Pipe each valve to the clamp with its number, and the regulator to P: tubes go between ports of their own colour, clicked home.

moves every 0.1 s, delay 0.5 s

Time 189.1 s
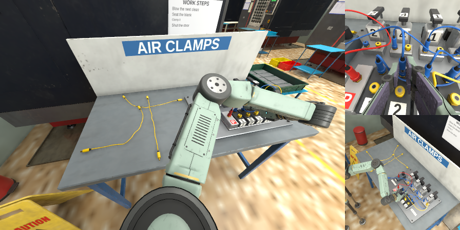C545 R601597367470551581594500535012e531551326 E496544

R500511501
R500505500498500500500
R500499500499500501500
R500497500
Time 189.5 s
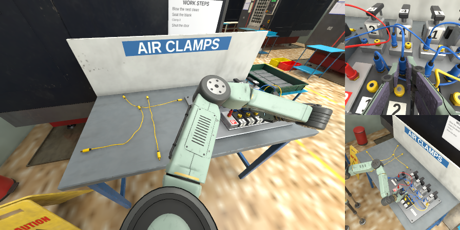C545 R601600367470551581594499535012e531552326 E496544

hold
hold
R500500500
hold
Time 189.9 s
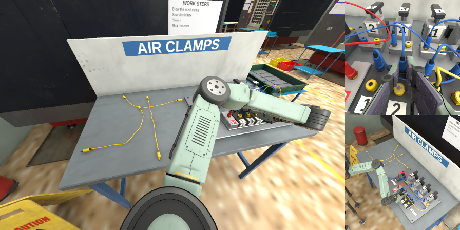C545 R602601367470551581594499535012e531553327 E496544

hold
hold
R500500500500500500510
hold
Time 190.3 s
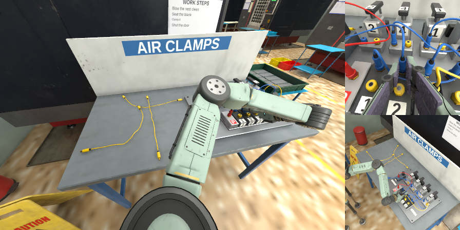C545 R601601367470552580594501535012e531552326 E496544

hold
hold
R501496496
R505486486
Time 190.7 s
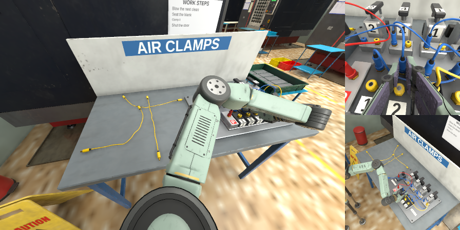C545 R601601367470551580594500535013e531552326 E496544

R509476474
R513469463
R512466463500500501500e514477484
R503466475497501504500e506471484
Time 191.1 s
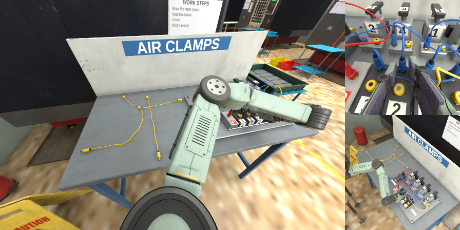C545 R601601367470551580594500535023e531552326 E496544

R491468487494502508500e495469487
R479475493491503511500e485472492
R472481493489504512500e479476495
R469488494487504512500e475482499
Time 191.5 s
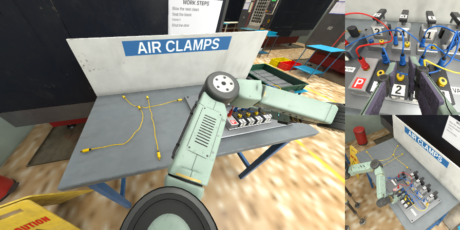C545 R606590355470552580594500534023e535548323 E496544

R468494495484505512500e473486501
R469498496483506512500e474492504
R471500497483507511500e474496505
R471501498482507510500
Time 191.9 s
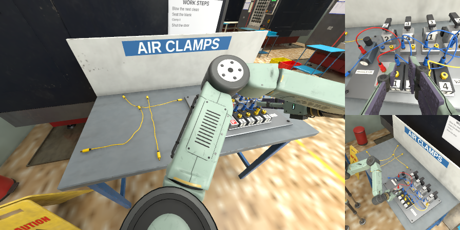C545 R601578349467555577594515530023e534536318 E496544

R471502498481508510500
R473503498481509508500
R473504499481510507537
R472504499479511507500
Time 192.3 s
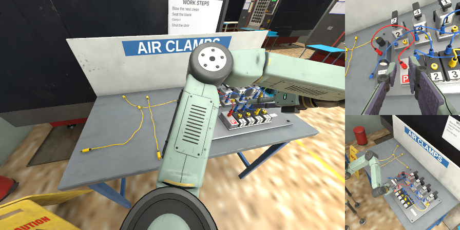C545 R588575347463566566592536515023e522529318 E496544

R471505498478513506500
R468506499475515505500
R464508499473517504500
R461510499471519502500e459515504
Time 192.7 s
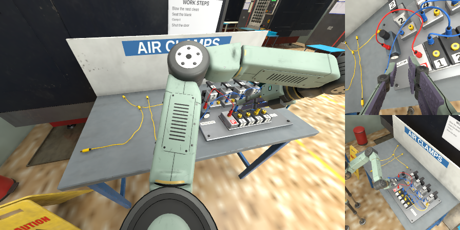C545 R575576346462577551587549491023e510529320 E496544

R459512499469520500500e458515501
R456514498468521498500e457518499
R457517498470519496500e459520498
R460520499473517495500e464519497
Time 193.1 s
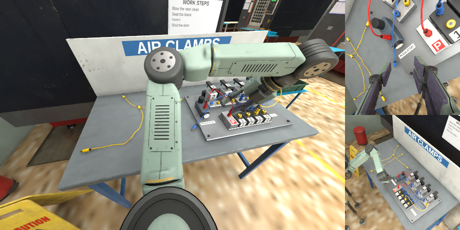C545 R562578345464588530577546457048e496533323 E496544

R468522499478513495500e473515497
R479522499484509497500e484508497
R489518500490506498500e494502498
R496510500495503499500e499500499
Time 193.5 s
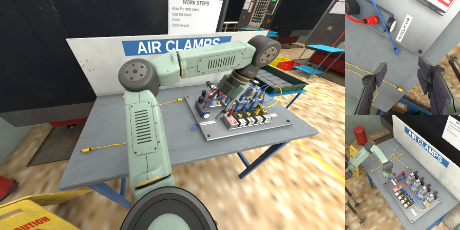C545 R544584344470595498559517421060e479540324 E496544

hold
hold
R499509508502494494464
R497520515504488488500
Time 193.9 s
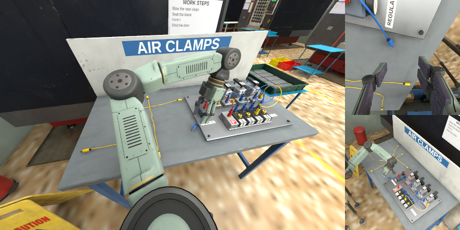C545 R532593343474593475544489411060e466546322 E496544

R494528517506484484500
R495529513507484483500
R497528508505488487500
R499526503503494493500
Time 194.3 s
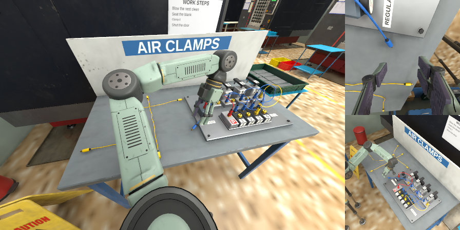C545 R532594344475593473543486411060e466546322 E496544

R500521501
R500514500
R500508500
R500505500500500500476
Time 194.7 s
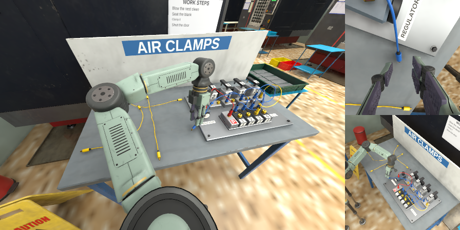C545 R530606350502598479558482421033e453555318 E496544

hold
hold
hold
hold
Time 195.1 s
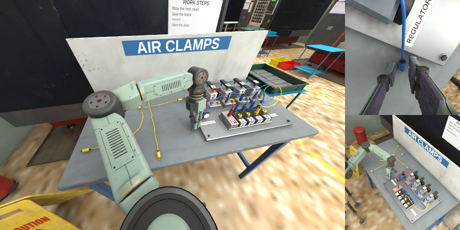C545 R530613350506598481560481422024e448560317 E496544

hold
hold
hold
R500499500
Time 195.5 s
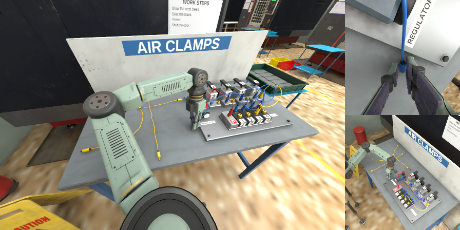C545 R530614350506598481560481422013e448561317 E496544

R500495500
R500490500
R500484500
R500481500
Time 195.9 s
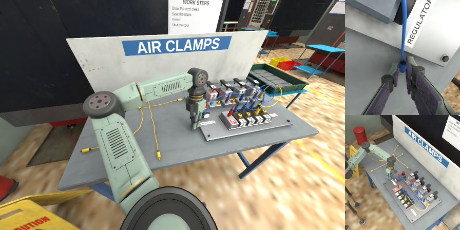C545 R530614350506598481560481422012e448561317 E496544

R500486500
hold
hold
hold
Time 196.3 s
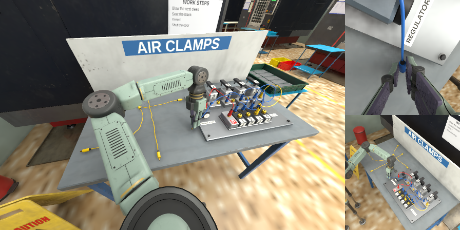C545 R530611350506598481560481422012e448560317 E496544

R502486499508497497500
R505471498517493495500
R507456497525490493500
R511450499528488492500
R516444505527487492500e493482485
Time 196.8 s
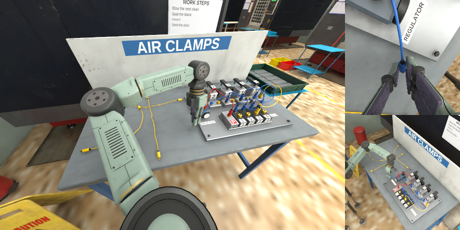C545 R530607350506598481560481422012e449557316 E496544

R521439510524485492500e505488499
R525442517520485491500e517493512
R530447523519484492500e528495521
R538459528518481492500e540493527
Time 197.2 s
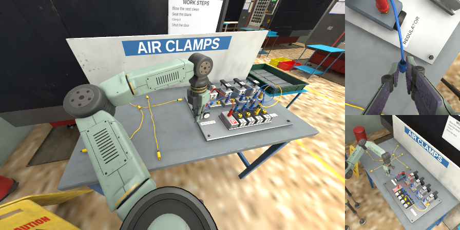C545 R532596350513599504566494425012e444550309 E496544

R546473533518477491500e550491529
R548498534518475490500e553501531
R542523533517475490500e551511529
R526543533516481491500e533519522
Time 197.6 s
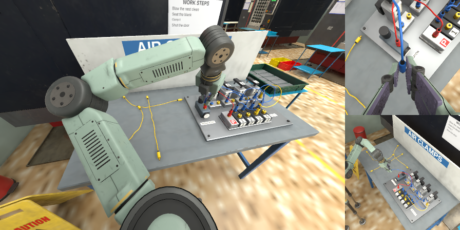C545 R540571353519589542581510442012e445543307 E496544

R509554530514487493500
R496549525510494496500
R491541521506497497500
R490529516503499499500
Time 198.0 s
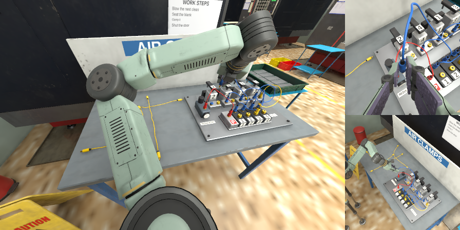C545 R557560366511573567596510473012e464541319 E496544

R492521511502500500500
R495511506501500500500
hold
hold
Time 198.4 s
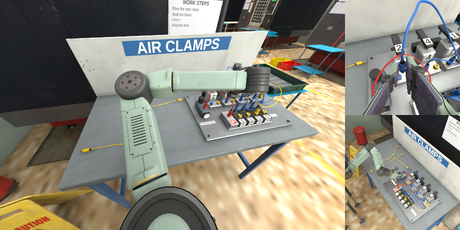C545 R564579379502557582600503495012e472550326 E496544

hold
hold
hold
R500515498501500500500
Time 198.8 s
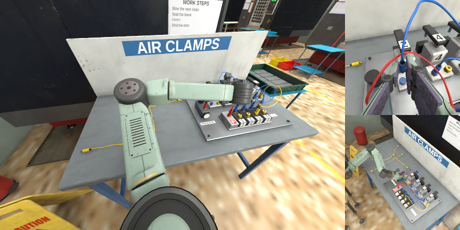C545 R560588384503554584600502496012e469555326 E496544

R501529496503500500500
R501527498
R500516501
R500509502
R500507502
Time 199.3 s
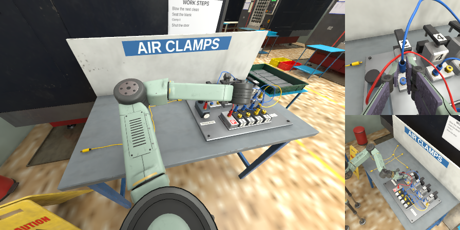C545 R560588384502554584600502496012e469555326 E496544

R501509502499500500500
R500511500
R500515500497500500500
R500518500496500500500
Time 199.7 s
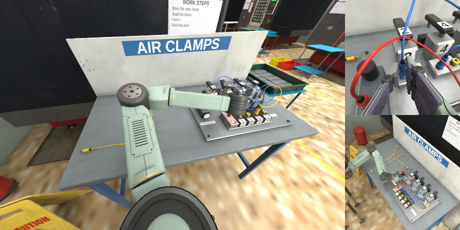C545 R560597383502552586600502496012e469560328 E496544

R500516500
R500512500
R500505501498500501500
R500499501499500501500
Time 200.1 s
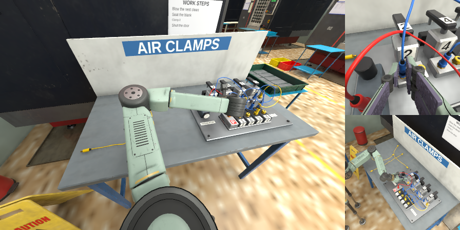C545 R560600384502551586600502496012e469562328 E496544

R500497501
R500497500500500500500
hold
hold
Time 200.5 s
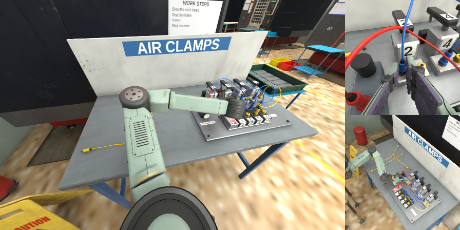C545 R561602384503552586600501496012e469563329 E496544

hold
R500500500500500500500
hold
hold
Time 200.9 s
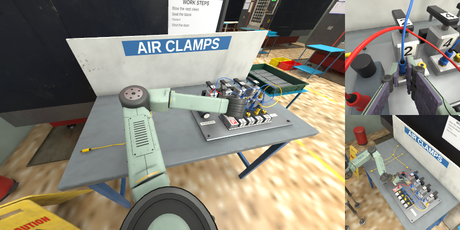C545 R560602384502553585600502496012e469562328 E496544

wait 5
R500500500500500500510
hold
hold
hold
R500498497
R500488487501500500500
R499478476
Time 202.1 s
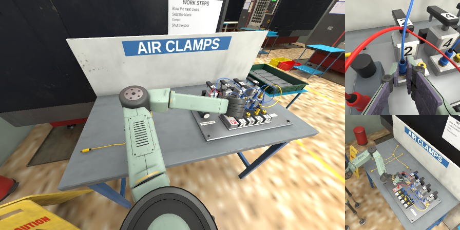C545 R560602384502553585600502496015e469562328 E496544

R498469464
R498466461
R499465471
R499464485
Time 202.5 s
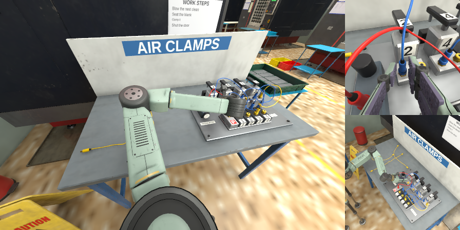C545 R560601383502553585600502496023e469562328 E496544

R499463492
R498462494
R497464493
R496464494500500501500
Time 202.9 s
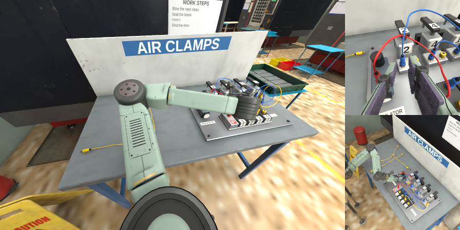C545 R560588369503552585600502496023e468556327 E496544

R493464496499502505500
R489467499498503511500
R479479505496505516500
R471491511495506519500
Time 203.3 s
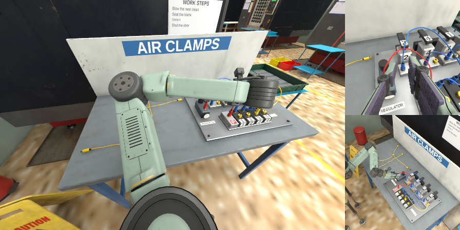C545 R559572365502552585600502496023e469549324 E496544

R467497515494507521500
R469499515493508521500
R469499514492510522500
R468500515491511523500
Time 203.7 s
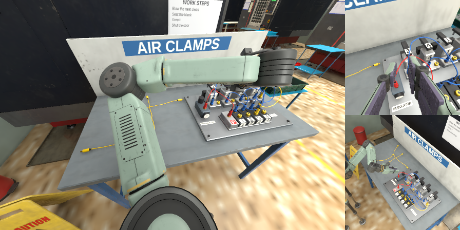C545 R556558363500554584599512492023e468541321 E496544

R466501516490512525500
R466504517488514527500
R464507518485517528500
R463510519483519528500
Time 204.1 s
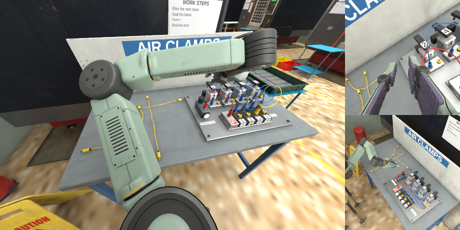C545 R542556369491561579589540479023e460538315 E496544

R462513521482521527500
R463514521481523526500e493505498
R463515520480524524500
R463517520480526522522
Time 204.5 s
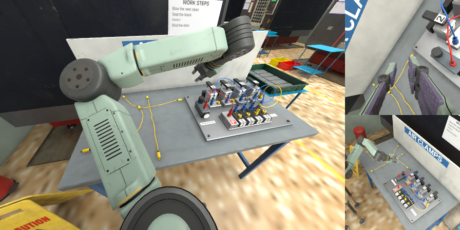C545 R528557376481569570563563455023e455535310 E496544

R465518520480527520500
R464518520480527519500
R462520522480529517500
R460522523480531515500
